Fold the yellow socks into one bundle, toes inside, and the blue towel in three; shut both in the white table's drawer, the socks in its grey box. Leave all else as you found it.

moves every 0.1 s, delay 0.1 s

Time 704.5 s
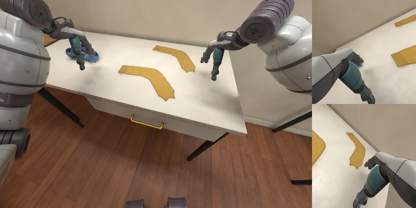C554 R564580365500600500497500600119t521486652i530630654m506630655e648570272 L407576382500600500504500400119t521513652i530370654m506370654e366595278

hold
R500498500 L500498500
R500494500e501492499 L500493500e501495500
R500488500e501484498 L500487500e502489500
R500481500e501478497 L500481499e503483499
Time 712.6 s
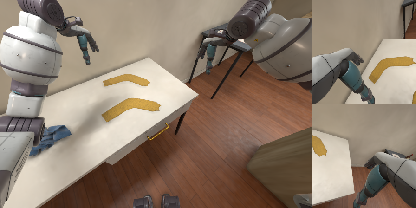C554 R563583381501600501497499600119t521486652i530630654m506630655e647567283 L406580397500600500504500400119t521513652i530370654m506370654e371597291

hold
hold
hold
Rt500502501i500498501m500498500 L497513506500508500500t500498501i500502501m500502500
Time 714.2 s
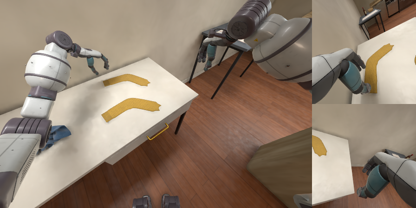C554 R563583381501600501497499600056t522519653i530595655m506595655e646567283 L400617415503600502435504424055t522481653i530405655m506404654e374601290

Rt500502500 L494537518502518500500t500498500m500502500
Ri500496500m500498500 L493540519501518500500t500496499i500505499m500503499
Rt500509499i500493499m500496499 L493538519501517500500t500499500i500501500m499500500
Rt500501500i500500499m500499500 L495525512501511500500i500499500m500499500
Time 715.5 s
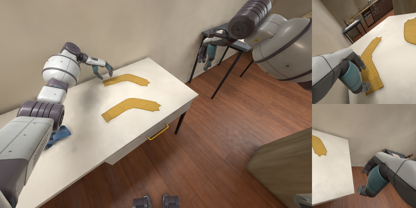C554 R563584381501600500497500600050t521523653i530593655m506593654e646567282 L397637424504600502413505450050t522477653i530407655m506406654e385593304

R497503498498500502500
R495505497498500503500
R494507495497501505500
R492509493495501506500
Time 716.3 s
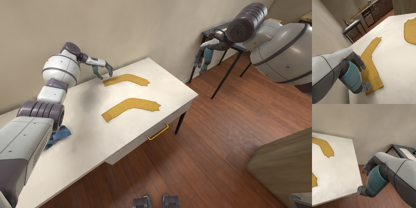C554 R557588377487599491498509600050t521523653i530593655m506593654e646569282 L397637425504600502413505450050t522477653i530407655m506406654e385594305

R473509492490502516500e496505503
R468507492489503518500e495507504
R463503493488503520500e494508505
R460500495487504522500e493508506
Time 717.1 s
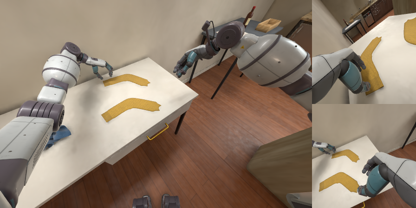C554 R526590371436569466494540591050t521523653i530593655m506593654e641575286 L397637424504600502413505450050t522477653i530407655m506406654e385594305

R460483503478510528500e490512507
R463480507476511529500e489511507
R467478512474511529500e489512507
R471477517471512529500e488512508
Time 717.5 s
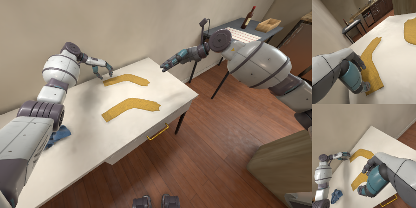C554 R510582371414533461486559580050t522523653i530593655m506593654e637579290 L397637425504600502413505450050t522477653i530407655m506406654e385593305

R475478522469513529500e487513508 L500500500
R480479529467514528500e487513507
R486482535465514528500e486513507
R491488539462514528500e485513507
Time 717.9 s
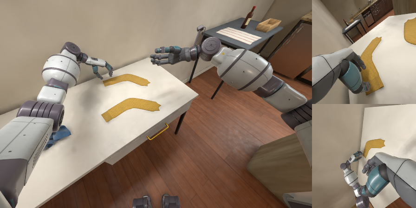C554 R497569381406474478466580550050t522523653i530593655m506593654e631584293 L397637424504600503413505450050t522477653i530407655m506406654e385593304

R495496544460515528500e485514506
R499504548459515527500e485514507
R503513550459514526500e484513507
R505521549458514525500e484512506
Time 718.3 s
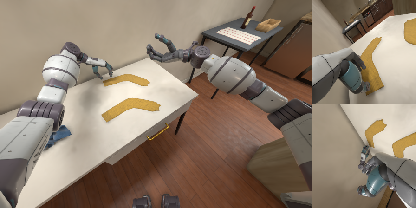C554 R496565401424438521440578515050t522523653i530593655m506593654e625589297 L397637425504600502413505450050t522477653i530407655m506406654e385593305

R507525547459514524500e485510506
R508530543460513523500e487508507
R509531538462511522500e488505507
R509530534464510521500e490501507
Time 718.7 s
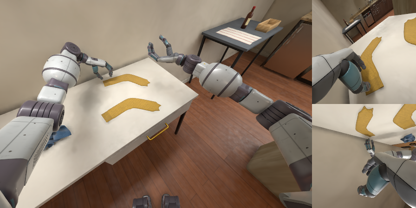C554 R500575423456443569416552489050t522523653i530593655m506593654e618594300 L397637424504600502413505450050t522477653i530407655m506406654e385594305

R508532529465510519500e491500507
R506536524465509518500e491500508
R504537520466509518500e491499508
R503539516467509517500e491498508
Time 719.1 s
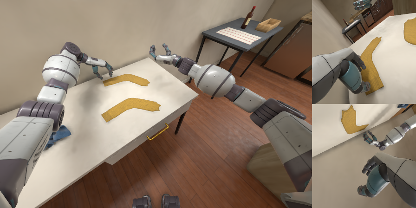C554 R505590437480476595403517484050t522523653i530593655m506593654e614594303 L397637424504600502413505450050t522477653i530407655m506406654e385594305

R500541511467508516500e491498507
R498540506468507515500e491497507
R497537502469507514500e492496507
R495534500470507514500e491496508
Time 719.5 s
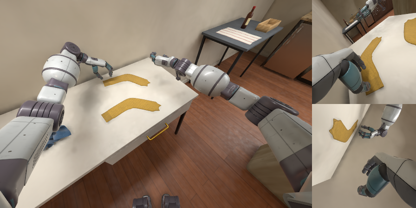C554 R506609442492518598401487494050t522523653i530593655m506593654e610594306 L397637425504600502413505450050t522477653i530407655m506406654e385593305

R491532499469507513500e488497510
R486528500469507511500e482497514
R481522500470507508500e475497517
R476515500472507505500e470497518
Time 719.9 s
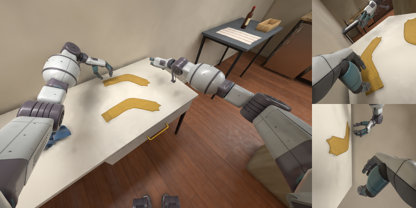C554 R502624442494557582406470514050t522523653i530593655m506593654e605593310 L397637424504600502413505450050t522477653i530407655m506406654e385593305

R475510499475506503500e468497517
R475508497478505502500e468498515
R476504495480505502500e470498514
R477503491480504501500e471498512
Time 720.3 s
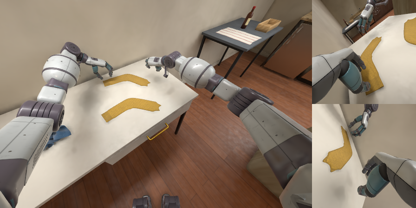C554 R493631440496583556410473533050t522523653i530593655m506593654e592592317 L397637425504600502413505450050t522477653i530407655m506406654e385593305

R477504488481503501500e473498511
R478500488483502501500e475496510
R479500487485501500500e476496509
R481498487486501500500e478497507
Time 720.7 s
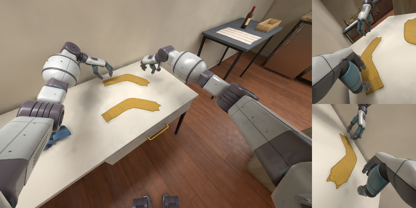C554 R483632435496595532412482544050t522523653i530593655m506593654e581591322 L397637425504600502413505450050t522477653i530407655m506406654e385593305

R483498488487501500500
R485498488489500500500
R486497489490500500500
R489497490492500500500
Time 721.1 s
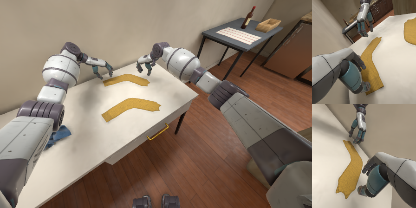C554 R476632429496599514412490547050t522523653i530593655m506593654e573589325 L397637425504600502413505450050t522477653i530407655m506406654e385593305

R491498492493500500500
R493499494495500500500e491502501
R495498496497500500500
R498500498498500500500
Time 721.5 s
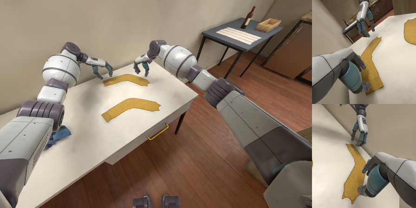C554 R471631425496600504412494548050t522523653i530593655m506593654e568588326 L397637425504600502413505450050t522477653i530407655m506406654e385593305

hold
hold
hold
R501517499 L501511501
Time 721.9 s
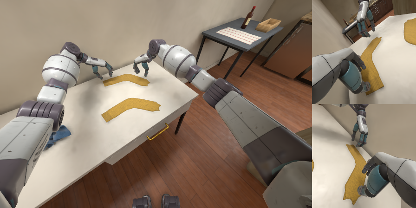C554 R471631424496600502412495548050t522523653i530593655m506593654e568588326 L397637424504600502413505450050t522477653i530407655m506406654e385593305

R502534499 L502522502
R503543499 L502529502
R502537500501500501500 L501525502
R502531499 L501522501
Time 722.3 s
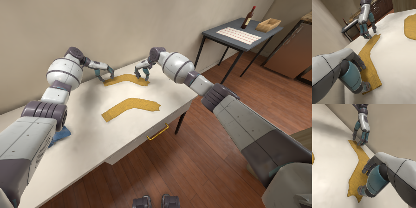C554 R472644424496600502412495548050t522523653i530593655m506593654e567593324 L397645425505600502413505450050t522477653i530407655m506406654e387595305

R501525498 L502520500
R501514500 L501513500
hold
R500514502
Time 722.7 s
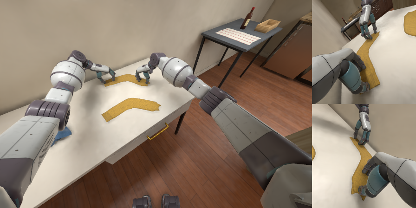C553 R472649425496600503412495548048t520525653i530593655m506593654e565597324 L397650427503600503413504451050t519477653i530407655m506406654e389595308

Lt503500501
Rt503497501
R500513502 Lt503499501
R500509502 L499509501
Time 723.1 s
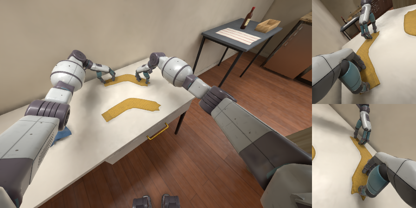C553 R472649425497600503412496548048t520525653i530593655m506593654e564597324 L397649426502600502413503450050t520477653i530407655m506406654e389595308

R500506502t503499501i500498500m500499500 L499506502i500502500m500501500
R500505503t502503501i500495500m500495500 L500505502t502496500i500505500m500505500
R499505502i500495500 L502506502t501496500i500505500
R498506502t501505500i500495500m500495500 L502506502i500505500m500505500
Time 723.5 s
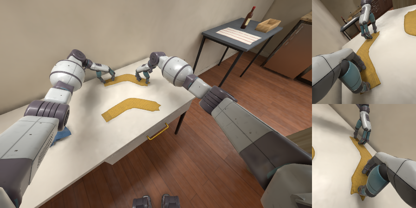C553 R472649424496600503412496548046t521524654i530590655m506590654e565596323 L397649426503600502413503451047t521477653i530410655m506409654e389595307

R497506502t500506500i500495500m500495500 L503506502t501495500i500505500m500505500
R497506503t501506500i500495500m500495500 L502506502i500505500
Rt501506500i500495500m500495500 L502506502t501495500i500505500m500505500
R498506502t501506500i500495500m500495500 L502506502t501495500i500505500m500505500
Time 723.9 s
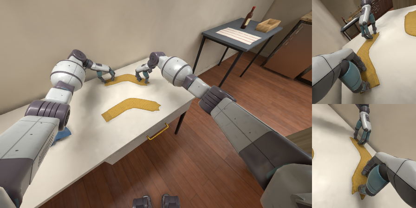C553 R471649425496600503412495548036t521528654i530584655m506584654e564596324 L398649426503600502413504450039t521475653i530416655m506415654e389595307

R497506502t500507499i500495500m500495500 L503506503t501495500i500505500m500505500
R497506502t500507499i500495500m500495500 Lt501494500i500505500m500505500
R497506503t500506500i500495500m500495500 L502506502i500505500m500505500
Ri500495500m500495500 L502506502t500494500i500506500m500505500
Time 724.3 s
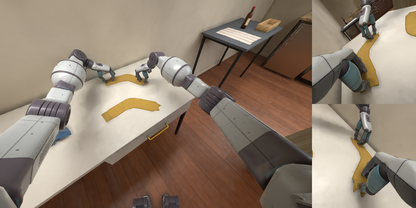C553 R470649425496600503412495548025t521533653i530578655m506579654e563596324 L399649427503600502413504450030t521472653i530422655m506421654e390595307

R497505502t500504500i500494500m500495500 L503506502t500494500i500506500m500505500
R497506502t501506500i500494500m500495500 L503506502t500493500i500506500m500505500
R497506503t501506500i500494500m500495500 L502506503t501493500i500506500m500505500
Rt501506500i500494500m500495500 L502506503t501493500i500506500m500505500
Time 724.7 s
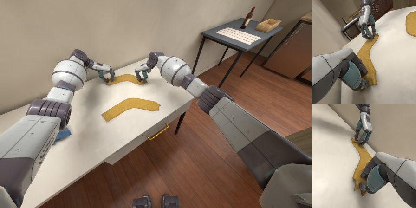C553 R469649426495600503412495548012t521538653i530570655m506571655e562596324 L400649427504600502413504450017t520466654i530429655m506428654e390595308

R498505502t500506500i500494500m500495500 L502506502t501493500i500507500m500505500
R498505502t500506500i500493499m500495500 L503506502t500493500i500507499m500505500
R497505502t500506500i500494499m500495500 Lt501493500i500506499m500505500
R498505503t501506500m500494500 L503506502t501499500m500505500
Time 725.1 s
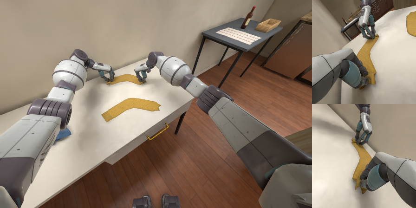C553 R468649426495600503412494548000t521544654i530563655m506565655e561596324 L401649428504600502413504450003t521459654i530438655m506434655e391595308

R498505503t501503499i500499499m500499499e499497501 L502505502t501497500i500501500m500502500
R499500502t502517494i499489496m500495497 L502501502t502483495i499510496m500504498
R499493502t504531488i499480492m501491495 L501494502t504469489i499519492m500507495
R500479504t505539482i498473487m501487493 L501480504t505460482i498525487m501511493
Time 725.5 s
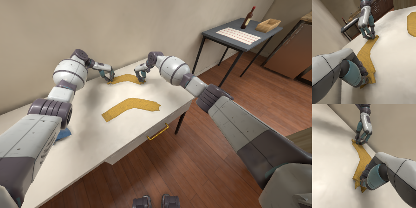C553 R468649426495600503412495548000t521547653i530562655m506563654e561595325 L401649428504600502413505450000t521458654i529439654m506437654e391595308

R500465506m501488494 L500466506i499525488
R501460506 L500459506m501506497
R501465505 L500464505
R500479504i497475488 L500478505
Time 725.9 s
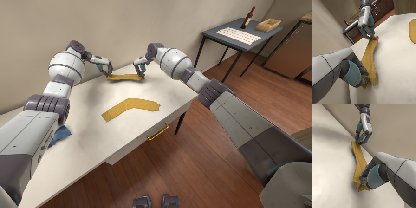C554 R468635428495600503412494548000t521552652i531561654m506561654e562590327 L402635430504600503413505450000t521456653i530440654m507441652e391591310

R500492503 Lt505461483
hold
hold
hold
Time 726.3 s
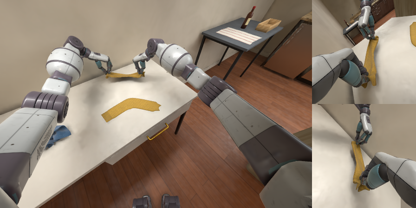C554 R468631429495600503412494548000t521552652i531561654m506561654e562587327 L402631431504600502413505450000t521456654i530439654m507441652e391588311

L500500499m499507496
hold
hold
Lm501507497
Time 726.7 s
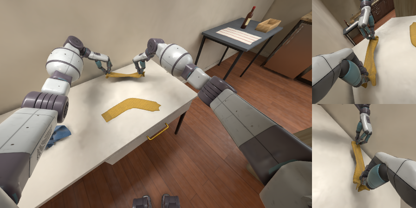C554 R468631429495600503412494548000t521552652i531561654m506561654e562587328 L402631431504600503413505450000t521456653i530439654m505442651e391588311

hold
hold
Lt505461482
hold
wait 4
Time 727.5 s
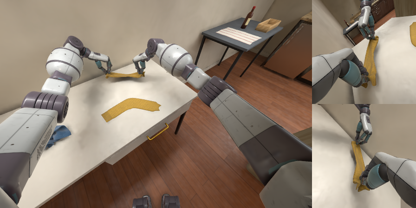C554 R468631429495600503412494548000t521552652i531561654m506561654e562587328 L402631431504600502413505450000t521456653i530439654m506443652e391588311

hold
R503487490500498500500 L504487486500497500500
R506474479500496500500 L508474472500493500500
R509464471500494500500e529493499 L510465461500492500500e468529461
R509463468499493500500 L513462457500492499500
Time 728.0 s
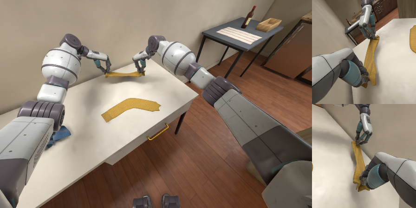C554 R469624423495600503411494545000t521552652i531561654m506561654e566587327 L404625423504600503417505445000t521456653i530439654m506443652e386594304

R511469467499494500500 L514469456500492499500
R511479466499495500500 L514480455499492499500
R511490465499495500500 L514491453499494499500
R511497463499495500500 L515497450499495499500
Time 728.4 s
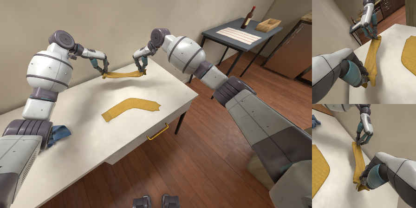C554 R474613410495600503408494538000t521552652i531561654m506561654e578585325 L409613406503600504423505436000t521456653i530439654m506443652e374603289

R512503461498496500500 L515502449499495499500
R512503461498496500500e527508486 L515503449499495499500
R512503461499496500500e527506486 L516504449499495499500
R512504461499496500500 L516504449499496499500
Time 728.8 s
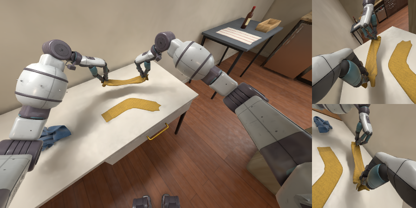C554 R478613394495600502406494532000t521552652i531561654m506561654e589590320 L415614385503600505428506431000t521456653i530439654m506443652e367611273

R510508464499497500500 L515508453499496500500
R509512469499497500500 L512512459499496500500
R506520477 L508520470
R504529486 L505528482499499499500
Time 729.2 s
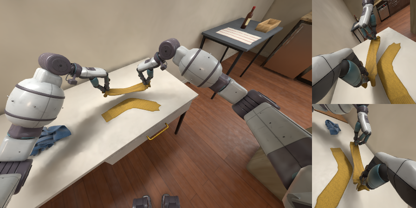C554 R482617380495600502404494528000t520552652i531560654m506561654e599593314 L421618367503600505433506426000t521456653i530439654m506443652e361616257

R502533490 L504532488
R503533489 L503533489e504513479
R504529484 L504530484e503512477
R506526479 L505527479e502510474
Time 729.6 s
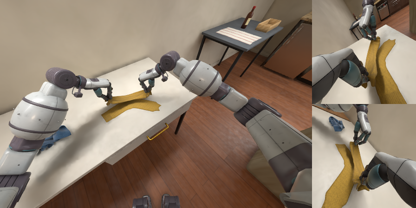C554 R483630375495600501404495528000t520552652i531560654m506561654e602599307 L423630360504600504433506426000t521456653i530439654m506443652e362621246

R506525476 L505524477
R506524478 L506523478
R505524480 L505524480
R503523484 L504523484
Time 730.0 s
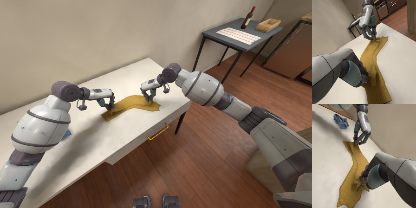C554 R486641366495600501404495528000t520552652i531560654m506561654e607605301 L425641352504600504433506426000t521456653i530439654m506443652e362625236

R502517489 L502517490
L502508495
R501501500
R500501500 L500501500
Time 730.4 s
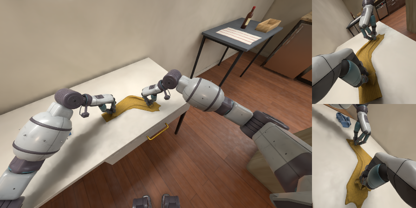C554 R486646362495600501404494528000t520552652i531560654m506561654e609608297 L426646348504600504433506426000t521456653i530439654m506443652e362626229

hold
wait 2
R501500499t505533484i497477488m501490494 L499500500t505462483i498524488m501506496
R502500499t503517492i499491495m500501497 L498500499t503477491i499507497m500495500
R503500499t501490500i499515501m499514500 L497500498t501503499i500485501m500477503
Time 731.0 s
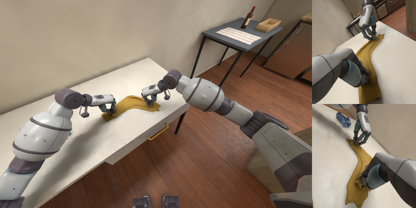C554 R486646362495600501404495528000t521552652i531561654m507561654e609608297 L425647348504600504433506426000t521455653i530439655m506443652e362626229

R503500499t501474502i499525500m499527501 L497500497t501521500i500476500m500472503
R503500498t501469503i501527501m500524502e504496500 L498500498t501528501i499474500m501472502
R503500498t500479501i499520500m500518501 L498500498500501500500t500520501i500480499
R503500499500501500500 L498500498t500507500
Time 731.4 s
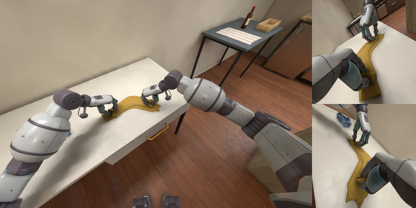C554 R488646361495600501404495528033t522531654i531584655m506585655e610607296 L424647347504600504433506426035t522471653i530416655m506414655e361626228

R503501499 L497501497m500498500
R503500499 L497501497t500499500i500499500
R503500499 L497500498
R503501499 L497500498
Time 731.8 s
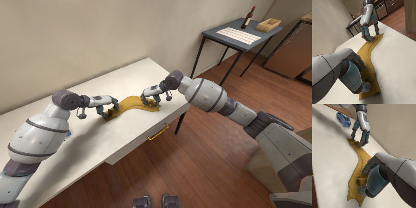C554 R489646361495600501404494529050t521522653i529593655m506593655e612607295 L423647346504600504432506427051t521478653i530407654m506407655e360625226

R503501499 L497500498500501500500
R503500498500501500500 L497500498
R503499498 L497500498
R503500499 L498500498
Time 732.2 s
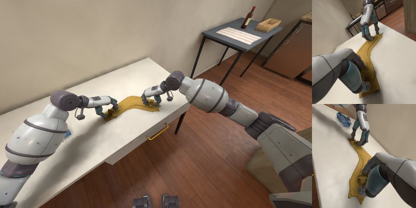C554 R490646360495600501405495529051t521522653i529593655m506593655e613607294 L422647345504600504432506427050t522477653i530406654m506407655e359624225

R503500499 L498500498
R503500499 L497501498
R503501499 L497502498
R501507499 L499507498
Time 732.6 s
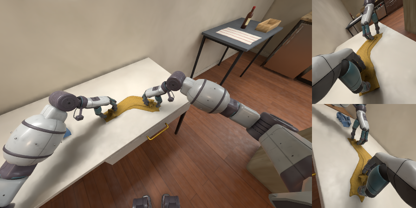C554 R491646360495600501405495530051t521522653i529593655m506593655e614606294 L421647344504600504432506427050t522477653i530406654m506407655e359624224

R500512499 L500512499
R500510500 L500510500500501500500
hold
L500505501
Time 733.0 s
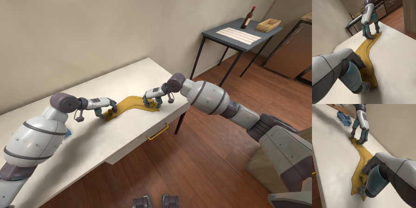C553 R492649360495600501405495530050t521523653i529593655m506593655e614607293 L420649344503600504431505428050t521477653i530406654m506407655e359624224

Rm500500499
Lt500501500
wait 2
Lt500501501
Rt500502500i500498500 Lt500500501i500501501m500502500
R499503501t500505500i500494500m500496501 L500505501t500496500i500504500m500505499
R498503501 L501505502t500495500i500505500m500505500
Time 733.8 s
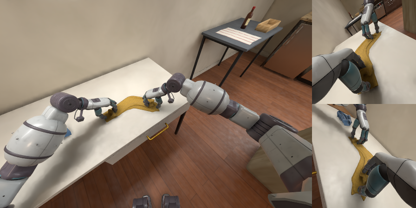C553 R492649360495600501405495530050t521523653i529593655m506593654e614607293 L420649344503600504431505428049t522477653i530407655m506407655e358624224

R497503501i500494500m500495500 L502505503i500506500m500505500
R497503501t500504500i500494500m500494500 L502505503i500505500m500505500
R497503502t500504500i500494500m500494500 L502505503t500495500i500505500m500505500
R497503502t500504500i500494500m500495500 Li500506500m500505500
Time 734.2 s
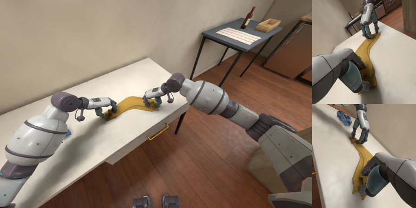C553 R491649360495600501405495530040t521527653i529586655m506588655e613608294 L421649345503600504431505428041t521475653i530413655m506413654e359624225

Rt500504500i500494500m500494500 L502505503t500495500i500505500m500505500
R498503501t500505500i500493500m500494500 L502505503t500494500i500506500m500505500
R497503501t500505500i500493500m500494500 L502505503t500494500i500506500m500505500
R497503501t500505500i500493500m500494500 L502505502t501494500i500506500m500505500
